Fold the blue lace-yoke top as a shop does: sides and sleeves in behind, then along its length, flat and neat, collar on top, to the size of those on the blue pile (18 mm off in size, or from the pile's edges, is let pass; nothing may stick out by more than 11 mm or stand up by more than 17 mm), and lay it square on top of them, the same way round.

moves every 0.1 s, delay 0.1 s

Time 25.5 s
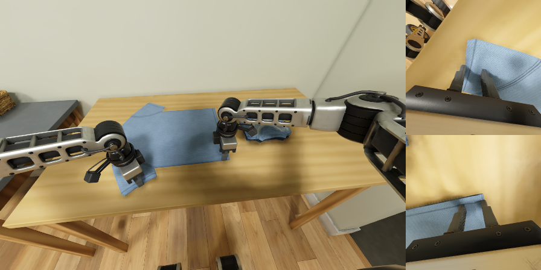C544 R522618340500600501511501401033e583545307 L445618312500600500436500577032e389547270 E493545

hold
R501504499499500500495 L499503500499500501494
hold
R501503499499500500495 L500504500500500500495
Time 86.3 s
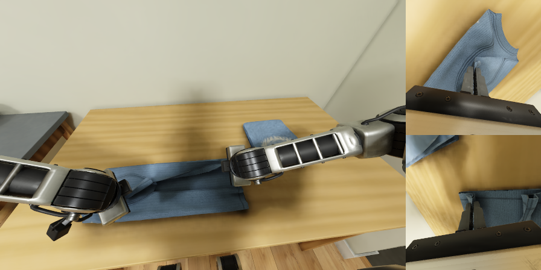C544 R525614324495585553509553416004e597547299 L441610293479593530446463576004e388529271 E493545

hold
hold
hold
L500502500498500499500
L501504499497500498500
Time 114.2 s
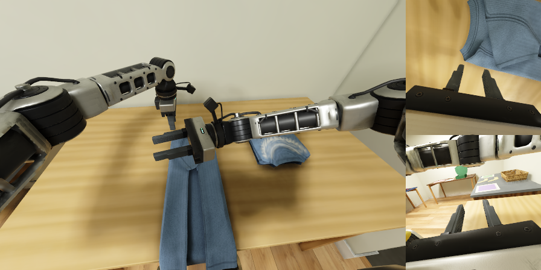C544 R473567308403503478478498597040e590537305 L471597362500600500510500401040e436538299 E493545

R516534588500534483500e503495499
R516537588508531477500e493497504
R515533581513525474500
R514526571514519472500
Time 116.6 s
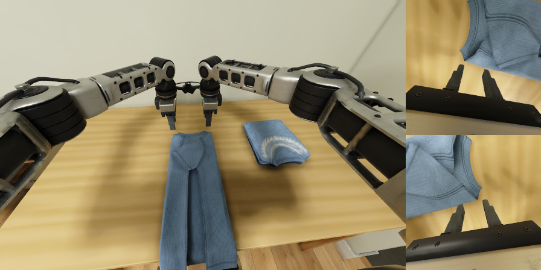C544 R506598367498600505492495600040e557536313 L471597362500600500510500401040e436538299 E493545

R500499495496498499500
R500499497
R500500499
hold
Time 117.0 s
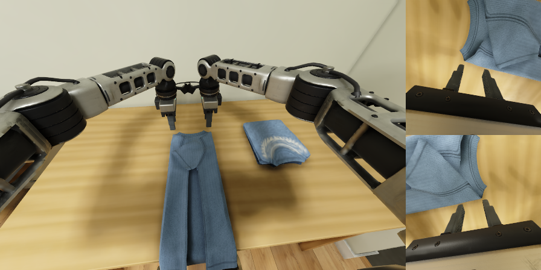C544 R507597366500600500489500599040e556536313 L471597362500600500510500401040e436538299 E493545

hold
L500501500
R501505501 L500505501
R501511501 L500511501499500500500
R500516501499500500500 L501516501
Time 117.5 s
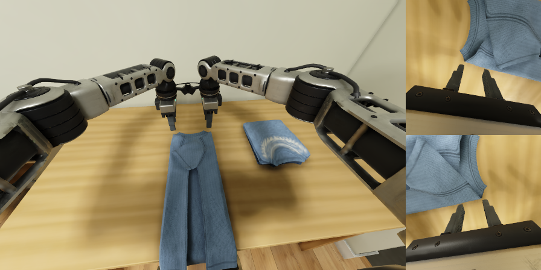C544 R507599366500600500490500599040e556537313 L471599362500600500510500401040e437538299 E493545

R500518502 L501518502
R500520502 L500520502499499501500
R500521502499500500500 L500521502
R501521502 L500520503499500500500
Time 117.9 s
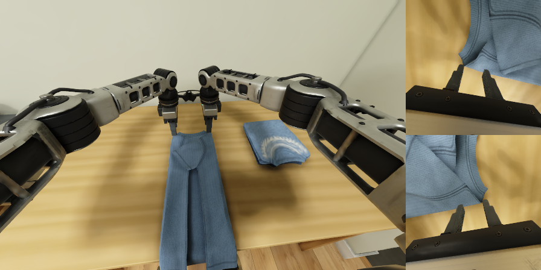C544 R507607367500600499490501599040e553541312 L471607363500600498511498401040e441542299 E493545

R501519503 L500519503
R500517502500500499500 L501516502
R500513502 L500513501
R500507500 L500507501
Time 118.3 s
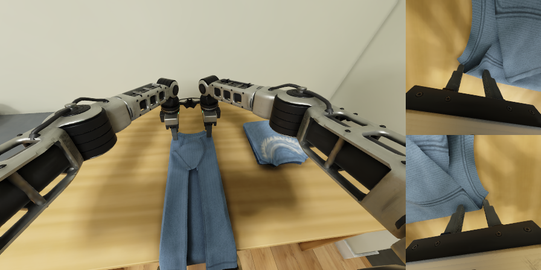C544 R507615367501600498490502599040e549545311 L471614364500600497511497401040e448546298 E493545

R501502500500500500500
hold
hold
hold
hold
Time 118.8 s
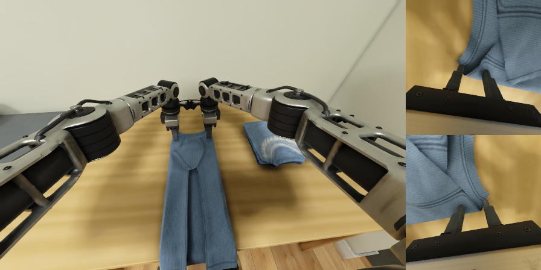C544 R507616368501600498490502599040e548546311 L471616364500600498511498401040e449547298 E493545

hold
R500499501
hold
L500499500
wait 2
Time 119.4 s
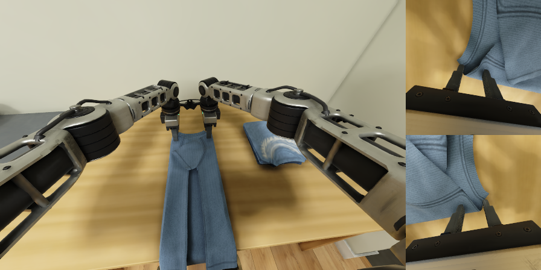C544 R507615368501600498490502599040e548546311 L471615364500600498511498401040e449547298 E493545

L500500500499500500500
R499501500 L500501500
R500502500 L500502500
R500503500 L500503500
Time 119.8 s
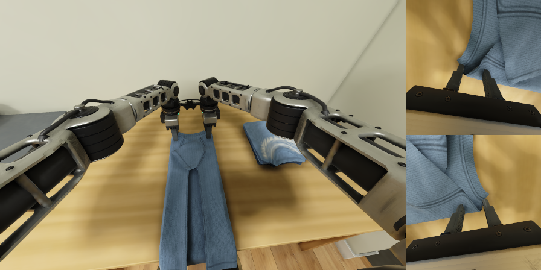C544 R507616368501600498490502599040e547546311 L471615364500600497511497401040e451547298 E493545

R500503500 L501503500
R500504499 L501503500
R500504499 L500504500
R500504500 L499504500
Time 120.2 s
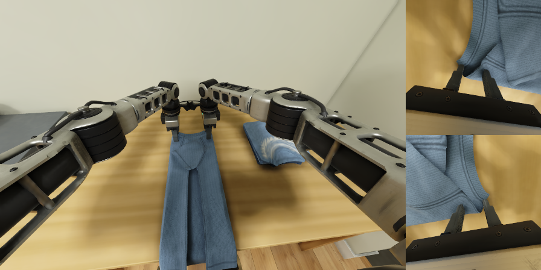C544 R507617368501600498490502599040e547547311 L471617364500600497511497401040e452547297 E493545

R500505500 L499503500
R500505499500500500494 L500503499500500500493
hold
R500504498500500500495 L500504498500500500495
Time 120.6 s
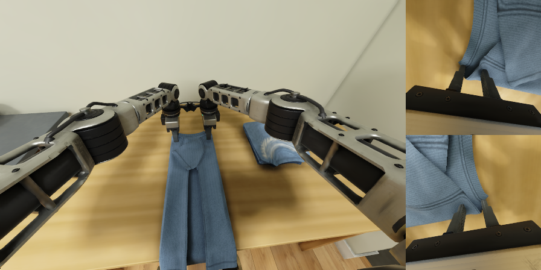C544 R507618368501600498490502599034e547548311 L471618364500600497511497401034e453548298 E493545

R500504498 L500504498
R501504497500500500495 L500504497500500500495
R501504497 L500504497
R501504497500500500495 L500504497500500500495
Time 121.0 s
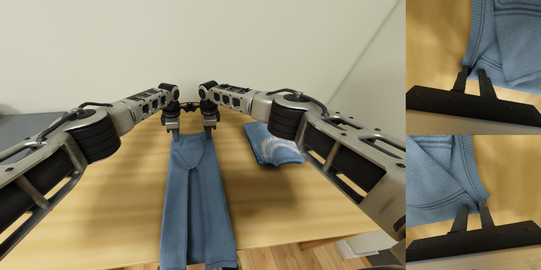C544 R507618367501600498489502599024e548548311 L471618363500600497511497401024e449548298 E493545

R501504497 L500504497
R501504498499500500497 L499504497500500500496
R501504497 L500504496
R501504497500500500495 L500504497499500500496
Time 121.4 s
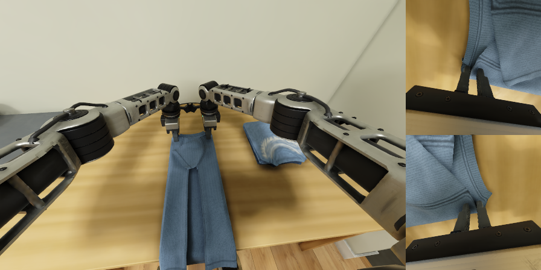C544 R507618366500600497489503599016e550548311 L472618362500600498511498401016e446548298 E493545

R501504497 L500504497
R501505498500500500496 L500504497500500500494
R501505497 L500504496
R501505497 L499505497
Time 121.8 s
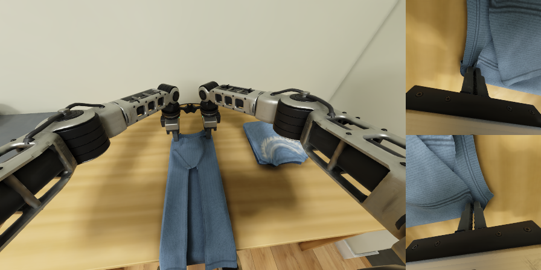C544 R507618365500600498489502599006e552548311 L472617361500600498511498401004e444549298 E493545

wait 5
R501506499
hold
hold
R501505499
hold
hold
L500505499499500501500
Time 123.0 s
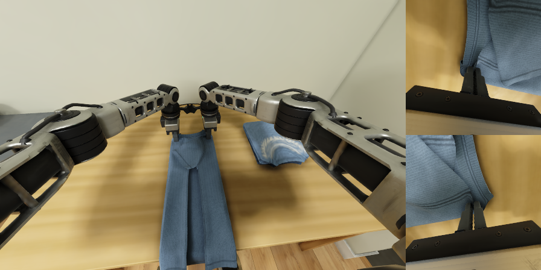C544 R507618365500600498489502599005e552548311 L472618361501600498511498401004e442549298 E493545

hold
hold
hold
hold
hold
R501506499
hold
R501505499
hold
hold
hold
hold
hold
R501506499
hold
R501505499
hold
hold
hold
hold
hold
R501506499
hold
hold
R501505499
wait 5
R501506499
hold
hold
R501505499
hold
hold
hold
hold
R501506499
hold
hold
hold
hold
R501500497 L499500497
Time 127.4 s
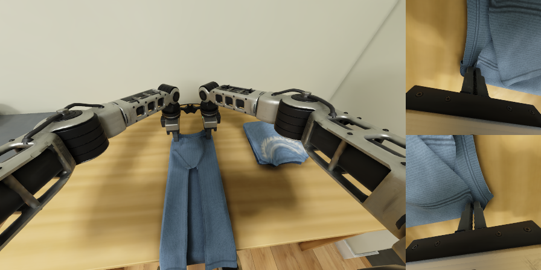C544 R507618365500600498489502599005e552548312 L472618361500600498511498401004e443549298 E493545

R501495495500501500500 L499495495500500499500
R501490494 L499490494
R501486493501500500495 L500487493501500500500
R501485493501500500500 L501485492502500500500
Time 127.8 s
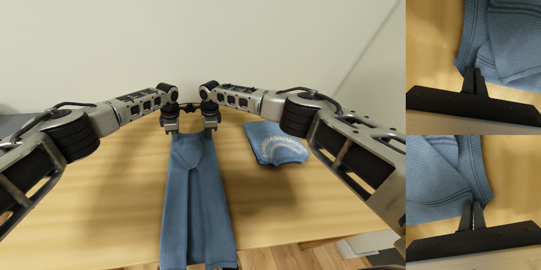C545 R508615362500600498490502599004e556547311 L472615359501600498511498401003e438548297 E493545

R501485492502500500500 L501485491502500500500
R501485489502500500500 L501485490502500500500
R502485487502500500500 L501485488502500500500
R502485486502500501500 L501485485502500501500
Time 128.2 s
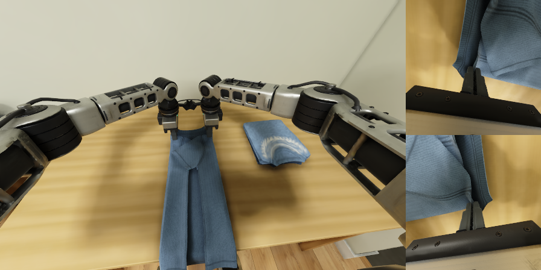C544 R508609359500600501490499599002e562544312 L472609355500600501511501401003e430545296 E493545

R501485484503500501500 L502485484503500501500
R502484483503500500500 L502485483503500500500
R502484482503500500500e516490498 L502484482503500500500
R501484481503500500500e514490498 L502484481503500500500
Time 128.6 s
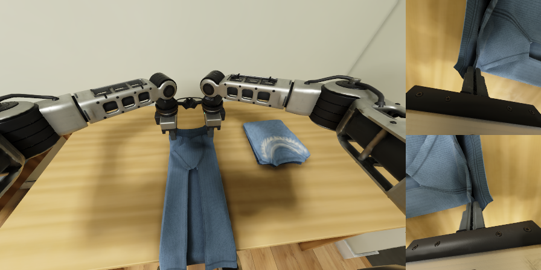C544 R509602352500600506490494599002e570541311 L473602348499600506511506401003e422542295 E493545

R502484481503500500500e515491497 L502484481503500500500
R502483482503500501500e513490497 L501484482503500501500e487489496
R502484482503500501500 L502484482503500501500
R502484482503500500500 L502484483503500500500
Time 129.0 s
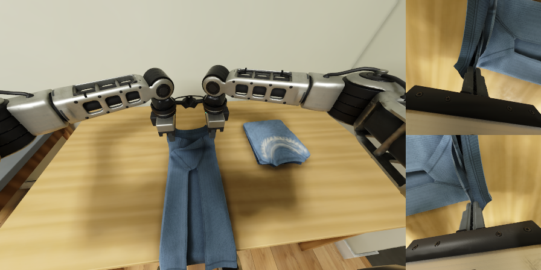C544 R510595344499599511490489599002e577536310 L474595340499599511511511401003e415539292 E493545

R501484483503500500500 L502483483503500500500
R501484484503500500500 L501484483502500500500
R502484484503500500500 L502484484502500500500
R502485484502500500500 L502485484502500500500
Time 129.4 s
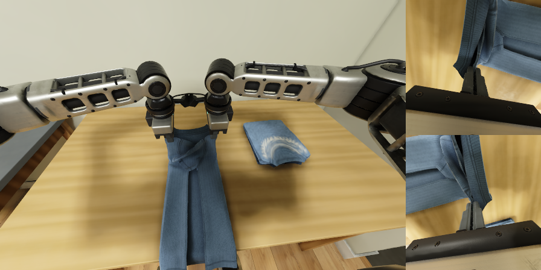C544 R510588336498599516490484598002e581533309 L474588332499599516511516402003e411535291 E493545

R502485485502500500500 L502485484503500501500
R501486485502500500500 L501486485
R501487485503500500500 L501486486502500500500
R501487486 L501487487502500500500
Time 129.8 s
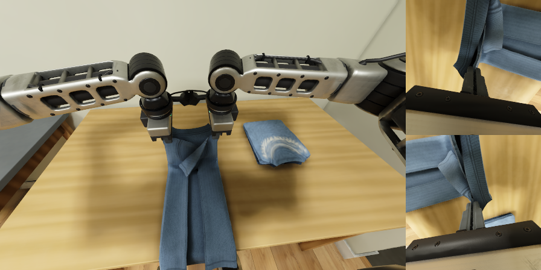C544 R511581330498598520490480598002e583530308 L475581326498598520511520403003e409532290 E493545

R501488487502500500500 L502488487502500500500
R502489488502500500500 L502489488502500501500
R501489489 L501490489
R501490490501500500500 L501490490501500500500
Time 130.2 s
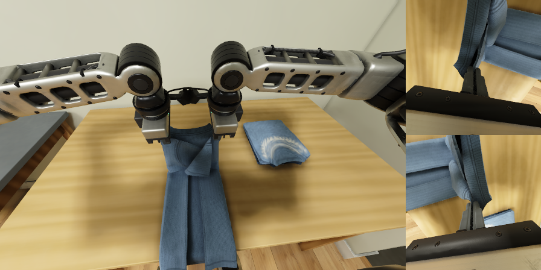C544 R512576324498597523490477597002e585527307 L476576320497597523511523403003e408529289 E493545

R501492492502500500500 L501492491501500500500
R501495495 L501495495501500500500
hold
hold
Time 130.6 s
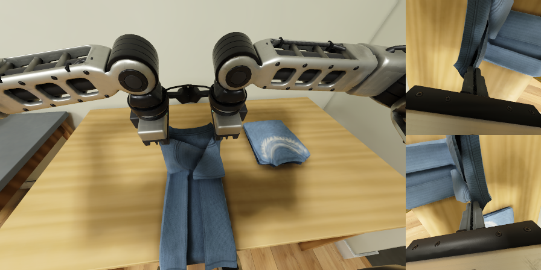C544 R512572320498597525490475596002e585525307 L476572317497597525511525404003e408528289 E493545

hold
hold
hold
hold
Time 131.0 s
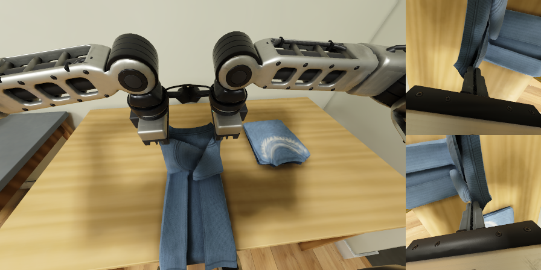C544 R512572320498597525490475596002e585525307 L476572317497597525511525404003e408528289 E493545

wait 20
R500500501 B499500500
R499500502 L500500501 B498500500
R499500502 L500500502 B497500500
R499500503 L499500504 B497500500
R500500505 L499500505 B495500500
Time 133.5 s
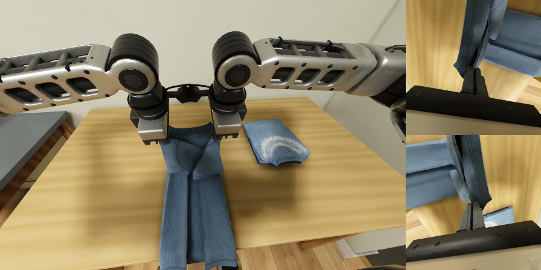C544 R512572321498597525490475596002e585525307 L476572317497597525511525404003e408528289 E493545

R500500506 L499500506 B494500500
R499500507 L500500506e500496500 B493500500
R499500508 L499500508 B492500500
R499500509 L499500510 B491500500
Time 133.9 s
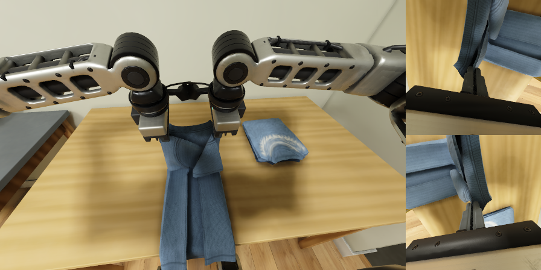C544 R512573323498597525490475596002e585525307 L476573320497597525511525404003e408527289 E493545

R499499510 L499499510 B490500500
R498500511 L499499511 B489500500
R498500512 L499500511 B488500500
R498500512 L499500512 B488500500
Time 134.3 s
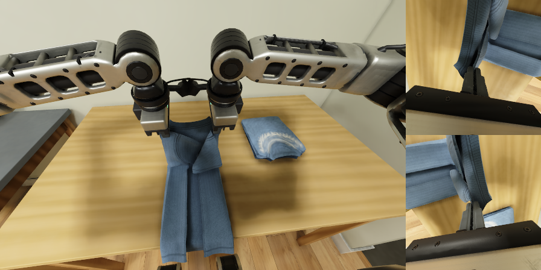C545 R511573328498597525490475596002e584526308 L475572324497597525511525404003e408527289 E493545

R499500513 L498500513 B487500500
R499500514e499496500 L498500514 B486500499
R498500515e497497501 L498500515 B485500499
R498499515 L498499516 B484500500
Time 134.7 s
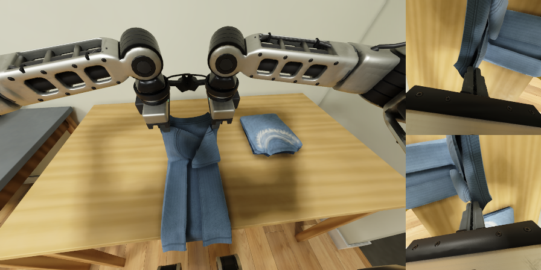C545 R510573333498597525490475596002e583525308 L475572330497597525511525404003e410527290 E493545

R498500516 L498500516 B484500500
R498500516 L498501515 B484500500
R498500516 L498500516 B484500500
R498500517 L498500517 B483500500
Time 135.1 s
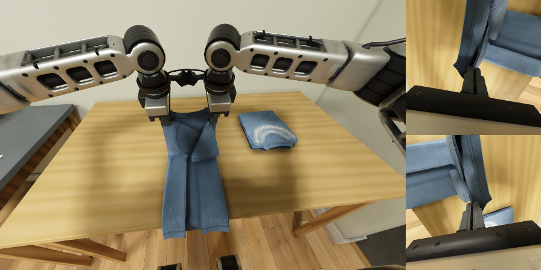C544 R510573340498597525490475596002e580525309 L474573336497597525511525404003e411528291 E493545

R498500517 L498500517 B483500500
R498500517 L498500517 B483500500
R498500517 L498500517 B483500500
R498500517 L498500517 B483500500
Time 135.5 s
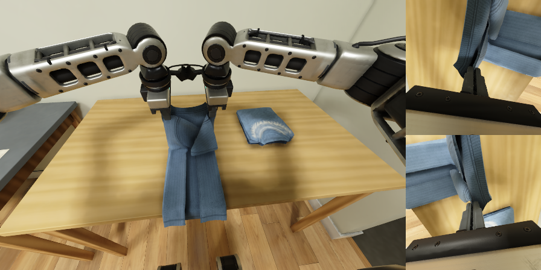C544 R509573348498597525490475596002e577526310 L473573344497597525511525404003e414528292 E493545

R497499517 L498499517 B483500500
R498500517 L498500517 B483500499
R498500516 L498500516 B483500499
R498500516 L498500515501500500495 B484500500
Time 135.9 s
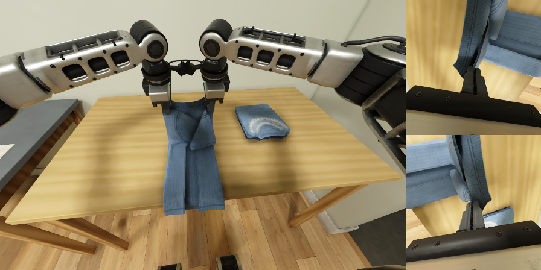C544 R508573355498597525490475596002e574526311 L472573351497597525511525404003e417528294 E493545

R498500516 L498500516 B484500500
R498500515 L498500516 B485500500
R499500514 L499500514 B485500500
R498499514 L498499514 B486500500
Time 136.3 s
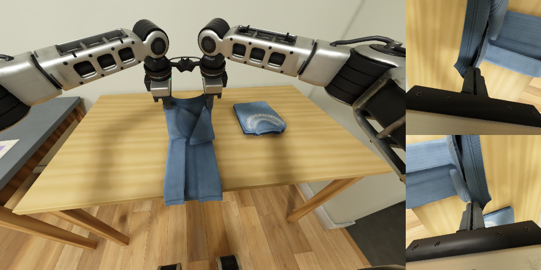C544 R507573362498597525490475596002e570527312 L471573358497597525511525404003e421528295 E493545

R498500513 L498500513 B487500500
R498500512 L498500512 B488500500
R499500512 L499500512 B488500500
R499499511 L499500511 B489500500
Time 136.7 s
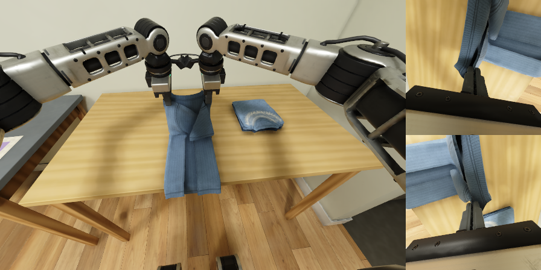C544 R506573367498597525490475596002e566527312 L470573364498597525511525404003e424528296 E493545

R498500510 L499499509 B490500500
R499500509 L499500509 B491500500
R499500507 L499500508 B492500500
R499499506 L500500507 B493500500
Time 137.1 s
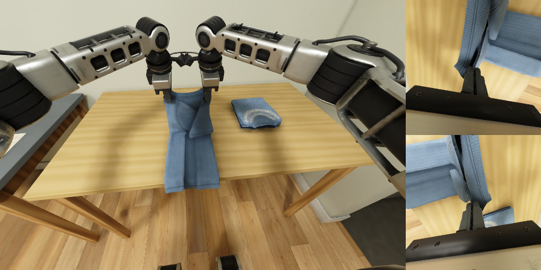C544 R506573372498597525490475596002e562527313 L470573368497597525511525404003e428528297 E493545

R499500506 L499500506 B494500500
R499500505 L499500505 B495500500
R499500504 L500500503 B497500500
L500500502 B498500500
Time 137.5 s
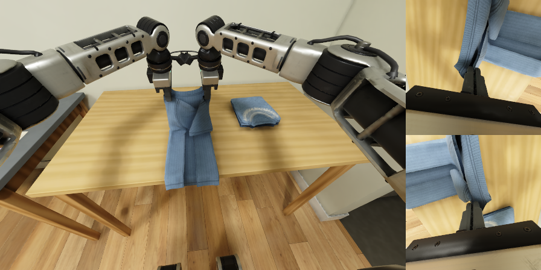C544 R505573374498597525490475596002e560527313 L469573371498597525511525404003e430528298 E493545

hold
hold
hold
hold
hold
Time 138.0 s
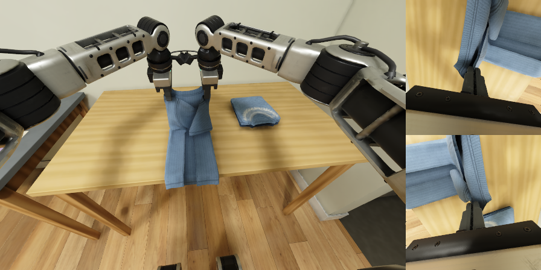C544 R505573375498597525490475596002e560527313 L469573371497597525511526404003e431528298 E493545

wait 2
R498498498 L498500499500501500500
R496496496501502499500 L496500499501503499500
R494495495501503499500 L494500498501503498500
R494496494500503498500 L494499498500503498500
R494496494500503498500 L494499499500504498500
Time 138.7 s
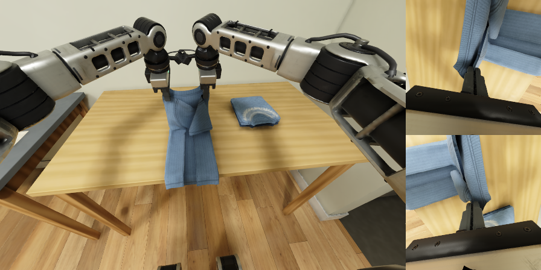C544 R504571373500597526492474596002e559526313 L468573371500596526508526404003e428528297 E493545

R494495494500504498500 L494500499500504498500
R493494494500504498500 L493500499500504498500
R492494493500504497500 L493500499500505498500
R491495493500505497500 L492500499500505497500
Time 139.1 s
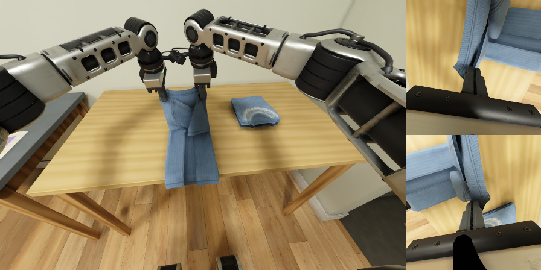C544 R501569371504597526497475597002e556524313 L465572370504597526503526403003e424529296 E493545

R491495494500505497500 L492500499500505497500
R491495494500505497500 L491500500500505498500
R491494494500505497500 L492501500500505498500
R490494494500505498500 L491501500500505497500
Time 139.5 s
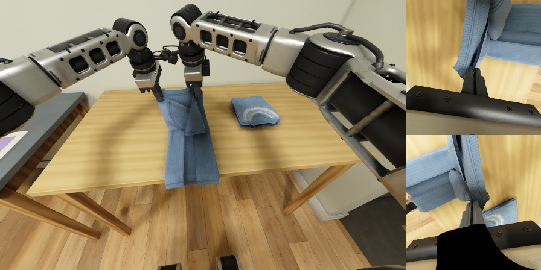C544 R497567368510596525502475597002e550523312 L462572370510596525497526403003e420530295 E493545

R489495494500505498500 L491501500500505497500
R489495495500505497500 L492501501500505497500
R490496496500505497500 L492501502500504497500
R490496496500504498500 L492502502500504498500
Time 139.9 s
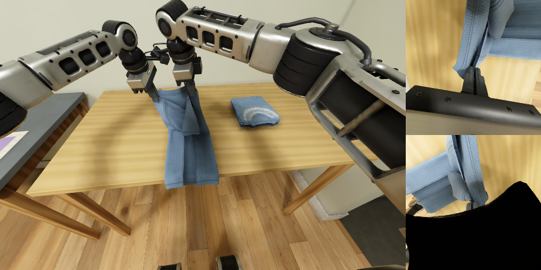C544 R493565365516596524509475596002e543521311 L458573370515596524491526404003e417532293 E493545

R491496497500504498500 L492502501500505498500
R491496497499504497500 L493501501499505498500
R490496497499504497500 L493501502499504498500
R491497498500504498500 L494501502500504498500
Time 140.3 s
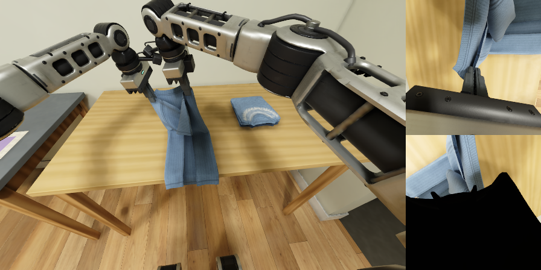C544 R489563364521595522514475596002e534520309 L455574370520595522486526404003e415533293 E493545

R492498499500504499500 L495502502500503498500
R493498499500503499500 L495502502500503498500
R494498499500503498500 L496501502500503499500
R497499499
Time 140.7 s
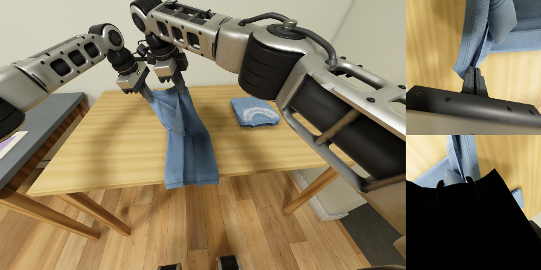C544 R485562363524595520518475595002e526520306 L452574371524595521481526405003e415534293 E493545

hold
L500500500
hold
hold
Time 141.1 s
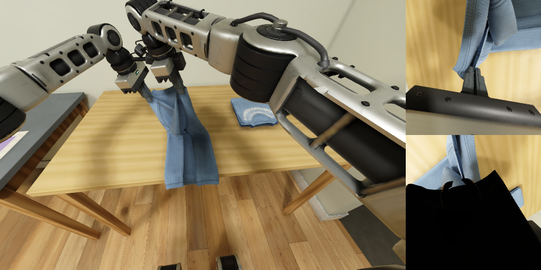C544 R484562363526595520520475595002e523519304 L452574372525595521480526405003e415534293 E493545

hold
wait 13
R500502501 L501503501499500499500
R500505502 L501506502
R501509502501499501500 L501509501
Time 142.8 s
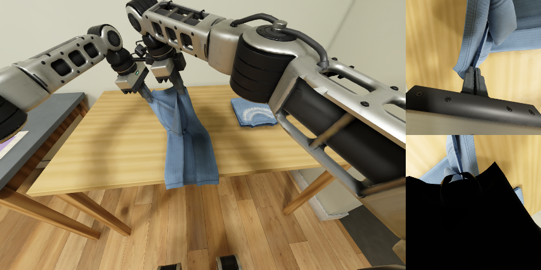C544 R484562363526595520520475595002e523520304 L452575372526595520481525405003e416534293 E493545

R501510501 L501509501
R502510501 L501509500501499501500
R501510499500499500500 L501509498
R501510498501499500500 L501510496501499500500
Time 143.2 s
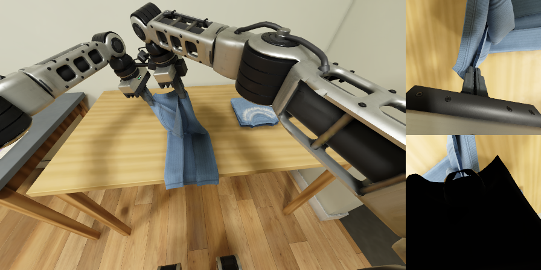C544 R485566364525595521519474595002e526522306 L452579372525595521481526405003e416536293 E493545

R501510496 L500510495
R501510494501499500500 L500509493501499500500
R500511493501499500500e512503504 L500509492
R500512492501499501500e511502505 L499510491501499500500
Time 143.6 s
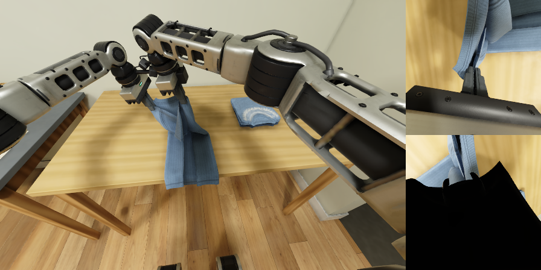C544 R485571362524594523517472595002e531524308 L452583370525594522483527405003e413538291 E493545

R500512491501499501500 L499510490501499500500e487504492
R500511490 L499511489501499500500e487503492
R500511490501499500500 L500511489501499501500
R500511490 L500511489
